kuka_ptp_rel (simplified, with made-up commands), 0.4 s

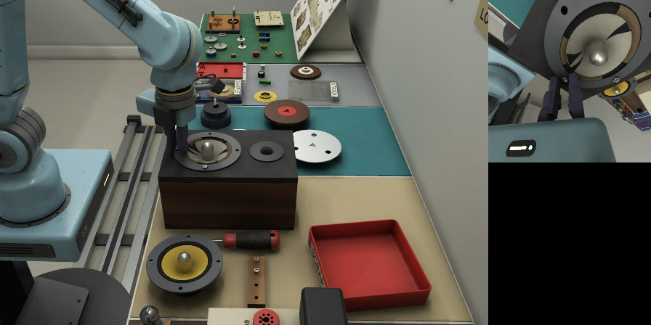R joints -3 7 -18 118 -15 64 87, 426 -86 143, 0 0 -100, 87 -50 0, 15. Torso joints 381. Base. Camera 570 -805 641, -3 80 -60, 100 4 -1

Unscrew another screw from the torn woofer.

PTP_REL {A1 -3.46, A2 -0.46, A3 -4.41, A4 0.82, A5 0.79, A6 -0.65, A7 42.32}
